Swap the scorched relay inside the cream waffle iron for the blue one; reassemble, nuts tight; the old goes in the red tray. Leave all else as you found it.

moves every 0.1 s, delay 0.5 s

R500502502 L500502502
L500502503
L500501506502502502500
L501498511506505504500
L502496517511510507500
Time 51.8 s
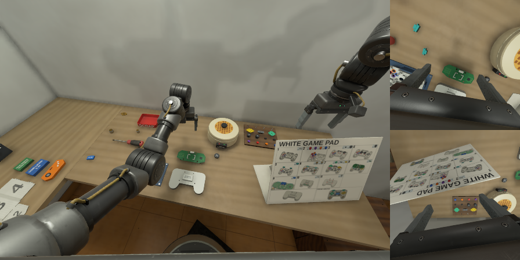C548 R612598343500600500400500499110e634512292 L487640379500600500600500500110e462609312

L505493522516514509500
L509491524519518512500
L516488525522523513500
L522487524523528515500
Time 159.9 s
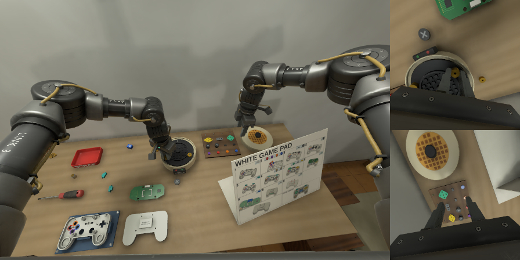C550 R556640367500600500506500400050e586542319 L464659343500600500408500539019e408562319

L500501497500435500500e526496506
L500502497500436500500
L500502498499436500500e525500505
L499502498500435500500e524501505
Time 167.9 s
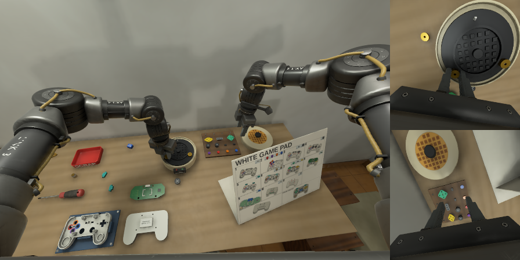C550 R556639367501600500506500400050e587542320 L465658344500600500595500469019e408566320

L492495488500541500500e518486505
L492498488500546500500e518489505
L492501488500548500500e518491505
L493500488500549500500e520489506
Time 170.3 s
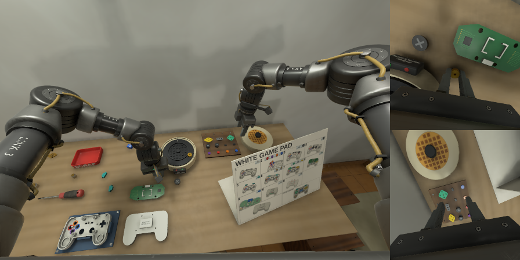C550 R556640367500600500506500400050e586542319 L455673326500600500402500479019e404565318

hold
hold
hold
hold
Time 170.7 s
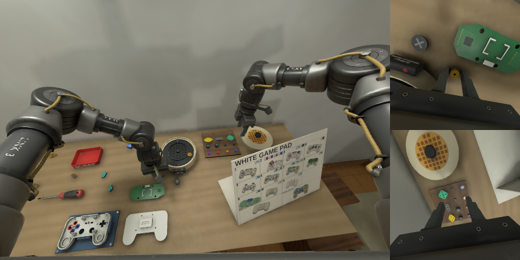C550 R556640367500600500506500400050e586542319 L455674326500600500402500478030e403565318

L498497499
L498490499
L499479500500503500500
L502470501500510500500
L510465505500525500500
L518466509500540500500
L523474512500549500500e548471510
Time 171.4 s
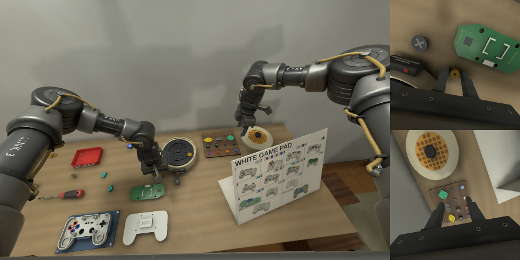C550 R556640367500600500506500400050e586542319 L455673326500600500402499479030e403565318

L524483513500553500500e550476509
L523492513500554500500e552484507
L523496513501554500500
L522500513501554500500
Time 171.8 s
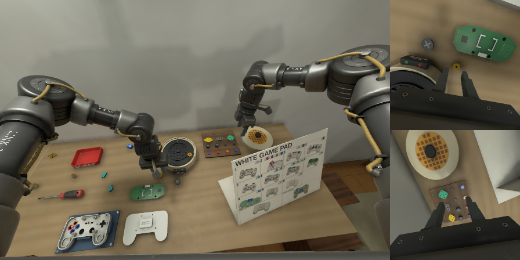C550 R556640367501600500506500400050e586542319 L458662327500600500400500494030e404556319

L522499513500554500500e546502504
L523500512500554500500
L523501512500554500500e549506501
L523501513501555500500e550505499
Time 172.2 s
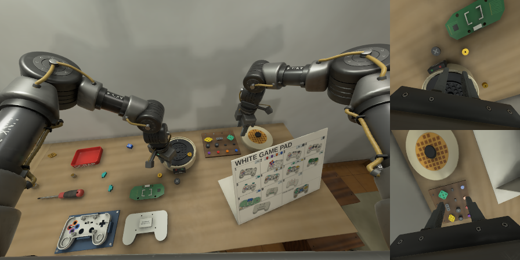C550 R556639367500600500506500400050e586542319 L467653332500600500420500560030e415545321

L523500513500554500500e544511499
L521499511500551500500e543514498
L518500509500546500500e542515497
L513501506500536500500
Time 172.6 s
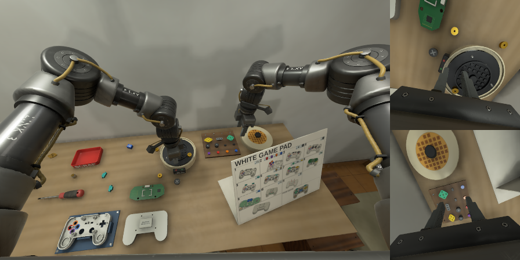C550 R556640367500600500506500400050e586542319 L477654338500600500482500598030e426544322

L508501505500526500500
L503501502500514500500
hold
hold
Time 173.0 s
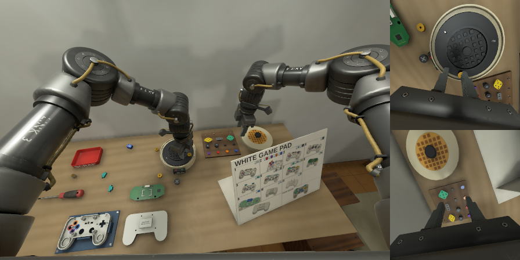C550 R556640367500600500506500400050e585542319 L487653344500600500553500585030e435545322

hold
L496508498
L496514498501501501500
L496517498
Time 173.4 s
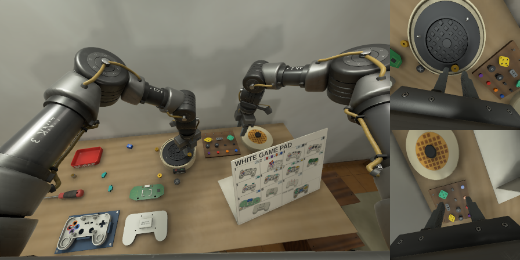C550 R556639367500600500506500400050e585542319 L492652346500600500581500558030e441544321

L497516497
L497511498500500500500
L497507498500500500470
hold
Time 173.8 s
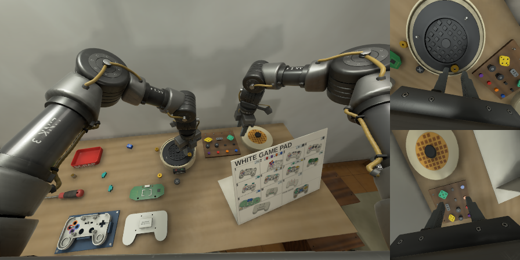C550 R556639367500600500506500400050e586542319 L492654346500600500582500558030e441545322

L496502497500499501500
hold
hold
L496501498500500500500
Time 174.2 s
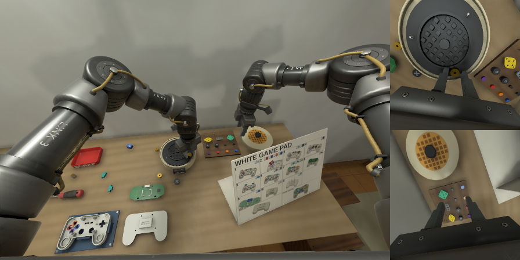C550 R556639367500600500506500400050e585542319 L492658346500600500582500557030e442549322

hold
hold
L496501498500475500500
L496501498500450501500
L496502497500436501500
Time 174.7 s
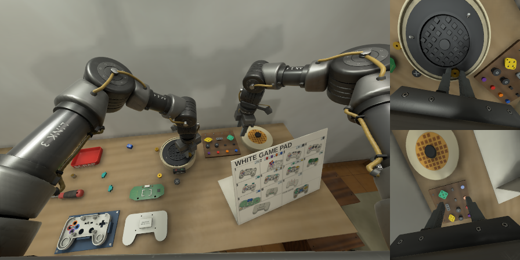C550 R556639367500600500506500400050e585542319 L492659346500600500582500558019e442549321

L496502497500436501500
L496502497500435500500
L496502497500436500500
L496502496500435501500
L496502496500435501500
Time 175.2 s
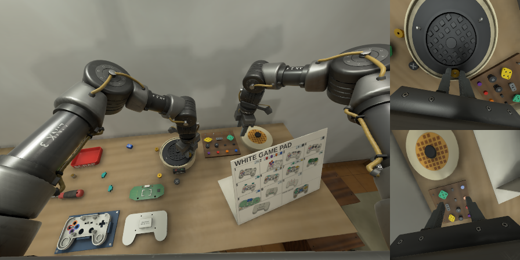C550 R556639367500600500506500400050e585542319 L492659346500600500560500580019e440552322

L496502496500436501500e527513496
L496502496500437501500e529506496
L496502496500436501500e531503497
L496502496500436501500e530502497
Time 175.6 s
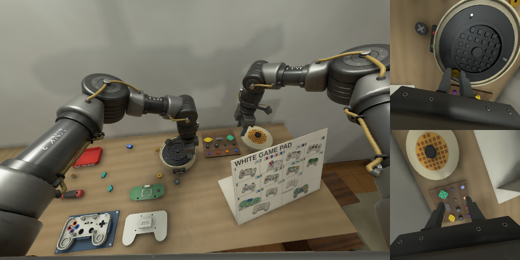C550 R556639367500600500506500400050e585542319 L492659346500600500476500597019e436560322

L497502496500435501500e531502497
L497502495500436501500e531503497
L497502496500437501500e531502497
L497502496499437501500e531502497
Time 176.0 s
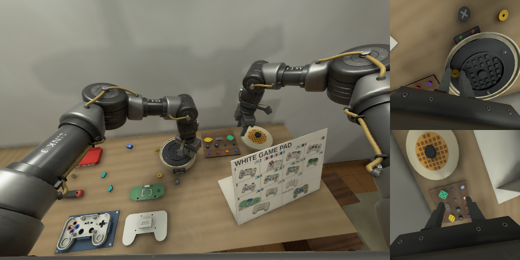C550 R556640367500600500506500400050e585542319 L492659346500600500409500542019e435565322

L497502496499437501500e531503497
L497502495500437501500e530502497
L497502495500436501500e529500497
L497502496499437501500e531502497
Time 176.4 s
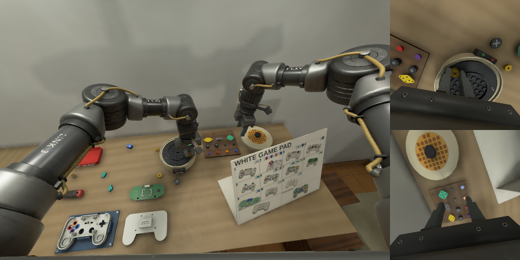C550 R556640367500600500506500400050e585542320 L492659347500600500411500455019e434565322

L497502496499437501500e529503496
L497502496500436501500e528502496
L497502495500436501500e530501497
L497502495500440501510e530502497
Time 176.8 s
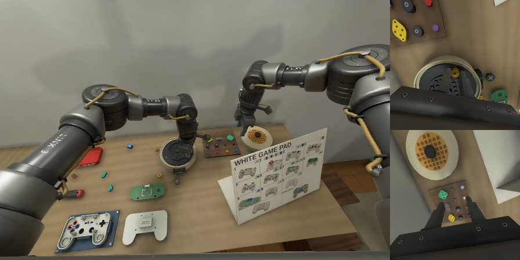C550 R556639367500600500506500400050e585542320 L492659347500600500478500402019e434566322

L497502495500461501509e530503497
Le530502497
hold
hold
